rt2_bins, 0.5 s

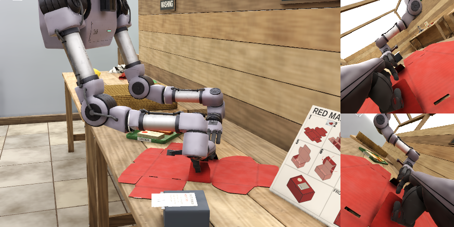R 459 -94 41, 0 45 -89, 0 89 45, 9, tips 16 32 105, 23 68 109, 5 43 74, -11 40 66, -27 37 60. L 459 39 41, 0 -45 -89, 0 89 -45, 9, tips 15 -31 107, 23 -68 109, 5 -44 74, -11 -40 66, -27 -38 59. Base. Camera 653 -1371 523, -22 95 -23, 97 23 1

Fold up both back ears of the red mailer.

0 128 137 111 142 128 128 212 128 123 130 128 128 128 128 128 128 128 128 128 128 128 128 128 119 111 114 128 128 214 128 132 129 128 128 128 128 128 128 128 128 128 128 128 128 128 128 128
